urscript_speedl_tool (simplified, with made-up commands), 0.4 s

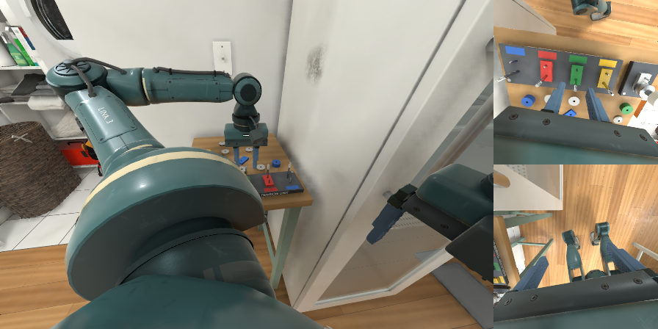R 205 211 72, 0 100 0, 43 0 -90, 110. L -2 290 401, 0 100 1, -100 0 -4, 40. Base. Head 65 36. Camera 379, 0 59 81, 100 0 0

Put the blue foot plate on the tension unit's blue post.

right: speedl(in_tool([0.000, 0.000, 0.000, 0.00, 0.00, 0.00]), a=5)
right: rq_move(0)
left: speedl(in_tool([-0.114, 0.013, -0.009, 0.01, 0.00, 0.64]), a=5)
left: rq_move(162)
set_base([0.000, 0.000, 0.000])
set_head([0.00, 0.00])
